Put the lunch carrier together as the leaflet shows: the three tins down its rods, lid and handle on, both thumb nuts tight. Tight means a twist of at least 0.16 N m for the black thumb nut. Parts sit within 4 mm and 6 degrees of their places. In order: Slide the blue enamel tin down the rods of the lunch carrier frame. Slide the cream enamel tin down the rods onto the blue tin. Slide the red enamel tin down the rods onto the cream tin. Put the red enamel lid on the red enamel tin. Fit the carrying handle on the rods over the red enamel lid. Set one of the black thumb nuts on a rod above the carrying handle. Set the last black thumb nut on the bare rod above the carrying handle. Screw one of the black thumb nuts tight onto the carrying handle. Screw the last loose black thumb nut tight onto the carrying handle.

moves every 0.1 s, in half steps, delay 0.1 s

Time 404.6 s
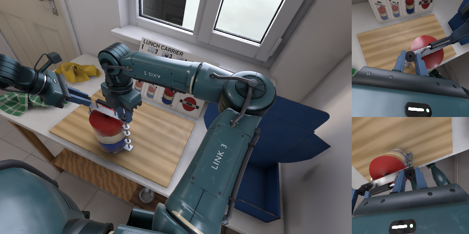C548 R476610338501600501585500447025e542548305 L442607353558571540555502417025e339554310

R500500500500526500500
hold
hold
hold
hold
R500500500500502500510 L500500500500500500510
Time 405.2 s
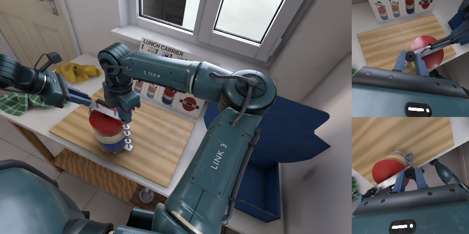C548 R476610338501600500575500434025e542547304 L442607353558571540555502417025e339554310

R500500500500502500509 L500500500500500500509
hold
hold
R500500500500480500500
R500500500500442500500
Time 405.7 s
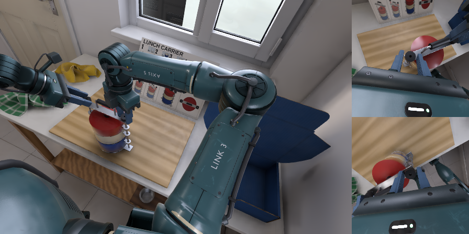C548 R476610338501600500576500435034e542547304 L442607353558571540555502417034e339554310

R500500500500418500500
R500500500500410500500
R500500500498410499500
R500500500498410499500
R500500500500410500500
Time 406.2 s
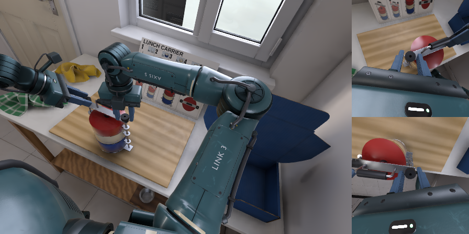C548 R476610338501600500600499507034e542551306 L442607353558571540555502417034e339554310

R500500500500410500500
R500500500505430503500
R499500502512466510500
R499500502520492518500e540504476
R499498502524500522500
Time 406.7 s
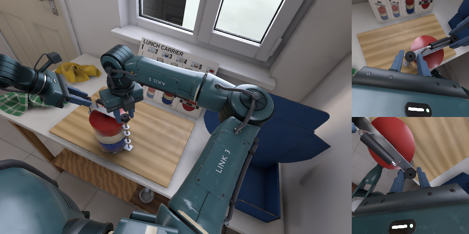C548 R476610338495600507579500561034e546555305 L442607353558571540555502417034e339554310

R499496502525500521500 L500500500497500505500
R498498503525500521500 L500502500489498514500
R498498503525500521500 L500502500481498521500
R502498501525502521500 L500502500478500526500
R500498500526502522500 L498502499479500529500
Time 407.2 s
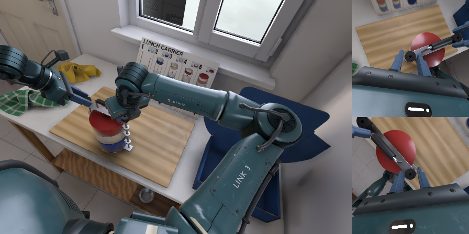C548 R475610339476592530579501561034e557558297 L442608353548581533556500417034e343550312

R499498502527500520500 L498502499480500530500
R500496500524500518500 L498502499480500530500
R500496500520500518500 L498502499480500530500
R500498500516500513500 L498504499480498530500e561476523
L498504499480498530500
